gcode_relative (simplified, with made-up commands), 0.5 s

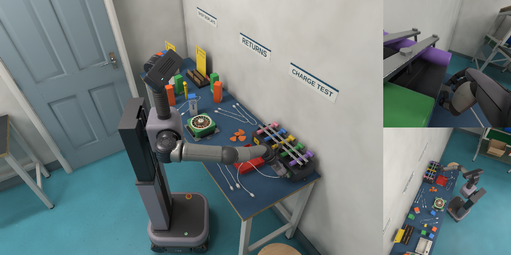R 676 -61 36, 50 22 -84, 35 -94 -4, 3, tips 11 30 90, 15 53 93, 5 38 53, -8 36 47. Base. Camera 303 -959 1260, -10 72 -69, 99 5 -9

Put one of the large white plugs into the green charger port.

G91 G1 X-2.6 Y-4.5 Z0.1 A-2.8 B2.7 C4.3 S10.8
M100 (thumb) -7.5 -27.1 13.1
M100 (index) -7.0 30.2 16.4
M100 (base) 0.3 0.1 0.1
